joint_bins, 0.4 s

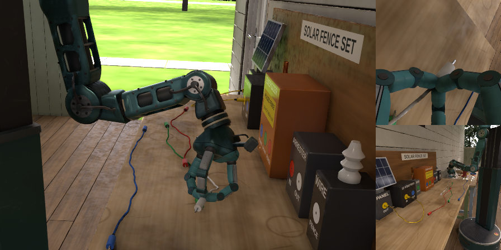R joints 66 5 106 -19 -79 146, 112 -381 73, -60 -15 -78, -60 74 31, 1, tips 0 -10 137, 4 2 133, -10 6 137. Torso joints 759. Base. Camera -493 -763 469, 77 55 -32, 59 -81 5

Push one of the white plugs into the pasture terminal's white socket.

130 126 131 144 135 77 0 128 128 128 128 128 128 128 128 128 128 128 128 128
